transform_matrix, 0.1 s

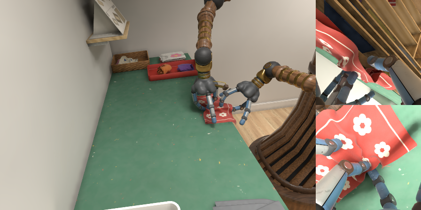R 614 8 26, -5 1 -100, 100 3 -5, 0, tips 0 -9 178, 141 0 160, 1 10 177, -140 0 160. L 488 3 -5, 71 1 -70, -70 -2 -71, 42, tips 0 10 179, 139 0 161, 0 -52 179, -140 0 160. Base. Camera 867 926 644, 0 -85 -52, -99 7 -10
right matrix: -0.028 0.998 -0.053 0.614 1.000 0.028 0.006 0.008 0.007 -0.053 -0.999 0.026; gripper: 0.000; thumb: 0.000 -0.009 0.178; index: 0.141 0.000 0.160; middle: 0.001 0.010 0.177; ring: -0.140 0.000 0.160
left matrix: 0.023 -0.704 0.710 0.488 -1.000 -0.019 0.014 0.003 0.003 -0.710 -0.704 -0.005; gripper: 0.042; thumb: 0.000 0.010 0.179; index: 0.139 0.000 0.161; middle: 0.000 -0.052 0.179; ring: -0.140 0.000 0.160
base: 0.000 0.000 0.000

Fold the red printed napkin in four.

right thumb: 0.000 -0.003 0.175; middle: 0.000 0.001 0.172
left matrix: 0.023 -0.679 0.734 0.492 -1.000 -0.016 0.017 0.003 0.000 -0.734 -0.679 -0.005; index: 0.140 0.000 0.160
